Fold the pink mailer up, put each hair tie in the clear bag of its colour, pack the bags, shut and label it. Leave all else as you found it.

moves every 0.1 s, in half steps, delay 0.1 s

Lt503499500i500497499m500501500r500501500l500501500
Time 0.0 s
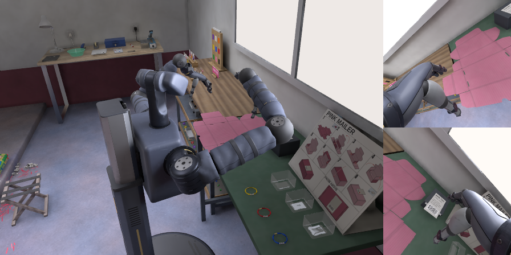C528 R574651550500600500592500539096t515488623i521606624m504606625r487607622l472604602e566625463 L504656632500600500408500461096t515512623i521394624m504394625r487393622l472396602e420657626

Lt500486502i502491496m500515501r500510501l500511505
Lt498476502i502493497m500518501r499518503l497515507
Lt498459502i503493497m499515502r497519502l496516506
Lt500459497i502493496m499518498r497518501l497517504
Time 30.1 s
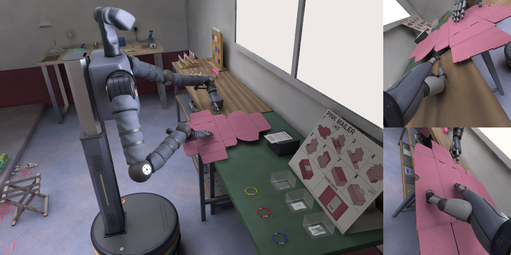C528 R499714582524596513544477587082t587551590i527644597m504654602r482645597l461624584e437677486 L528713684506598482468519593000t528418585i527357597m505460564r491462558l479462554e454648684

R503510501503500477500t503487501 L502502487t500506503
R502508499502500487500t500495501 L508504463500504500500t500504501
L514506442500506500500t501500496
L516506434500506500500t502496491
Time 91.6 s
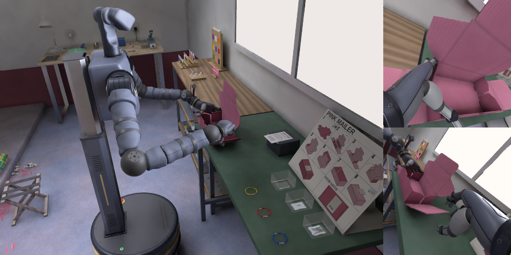C528 R529673539523586545540450577057t515511625i524583625m506583625r490541566l478539560e442653462 L520691628524542412407485467096t517537606i521370607m504369608r488369605l469375583e410670690

Re488570554
Re493554546 Li501502501
hold
hold
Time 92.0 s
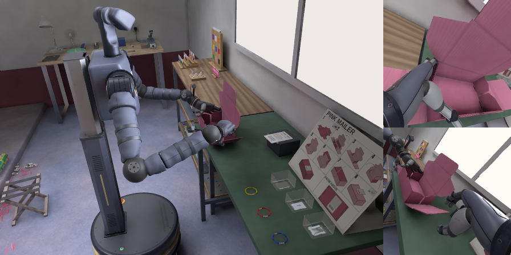C528 R529673539523586545540450577057t515511625i524583625m506583625r490541566l478539560e440664470 L520691628524542412407485467096t517537606i521371607m504369608r488369605l469375583e410670689

hold
hold
R504520491515496493500t500501500i500499500m500499500
R507540480528494488500
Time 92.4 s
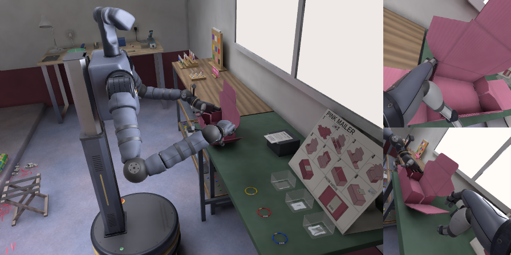C528 R529673539524586546539449577057t515511625i524583625m506583625r490541566l478539560e439665472 L520691628524542412407485467096t517537606i521371607m504369608r488369605l469375583e410670689

R508554474532494488500
R510556478529494487500
R508556490522494489500
R505548504515494493500
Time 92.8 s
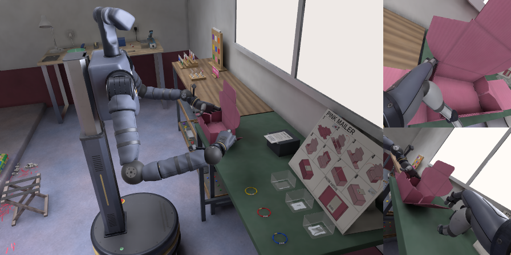C528 R530684535529570565529429564056t515511625i524582625m506582625r490541566l478539560e435675483 L520691628524542412407485467096t517537606i521371607m504369608r488369605l469375583e410670690

R498538524508494498500
R494528541502492499500
R496514547498484501500 Lt484496500i500501502
R498502548498476501500
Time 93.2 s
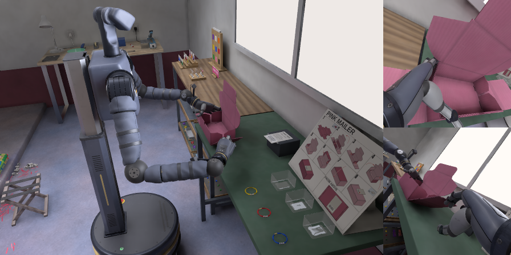C528 R529691541526566570524425562055t515512625i524582625m506582625r490541566l478539560e438678488 L520691628524542412407485467096t517537606i521371607m504369608r488369605l469375583e410670690

R502486550502472499500
R502476555504472500500
R502476557504474500500
R501480556503476501500
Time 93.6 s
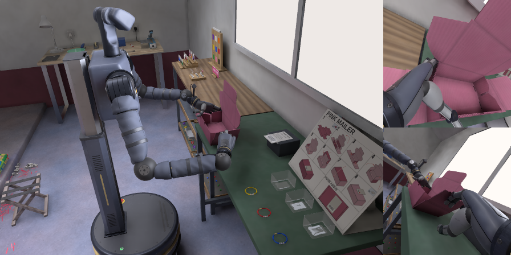C528 R529688553512565575510424564055t515512625i524582625m506582625r490541566l478539560e448677492 L520691628524542412407485467096t516537605i521369607m504369608r488369605l469375583e410670689

R501486556500478500500 Li501503501
R501492556498480501500 Lt485496501
R499496552498482501500
R497500549497482499500
